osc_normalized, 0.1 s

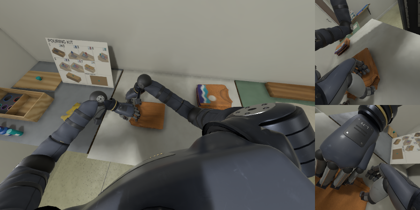R 493 -46 42, -7 -10 -99, 55 83 -12, 45, tips 15 17 124, 21 77 125, 4 77 125, -13 77 121, -28 79 109. L 398 12 44, -3 -5 -100, 49 87 -6, 44, tips 15 -18 124, 21 -76 125, 4 -77 125, -13 -77 122, -28 -79 109. Base. Head -25 60. Camera 110 -28 639, 45 -21 -87, -42 -91 0

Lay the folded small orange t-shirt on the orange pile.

[-0.012, -0.008, -0.003, -0.014, 0.014, 0.005, 0.17, 0.000, 0.008, 0.000, 0.003, -0.011, 0.000, 0.000, -0.015, 0.000, 0.000, 0.000, 0.000, -0.001, -0.008, 0.000, 0.000, -0.014, -0.002, -0.006, 0.003, 0.000, 0.16, 0.000, 0.000, 0.000, 0.000, 0.000, 0.000, 0.000, 0.000, 0.000, 0.000, 0.006, 0.000, 0.000, 0.000, 0.000, 0.000, 0.000, 0.000, 0.000, 0.000]
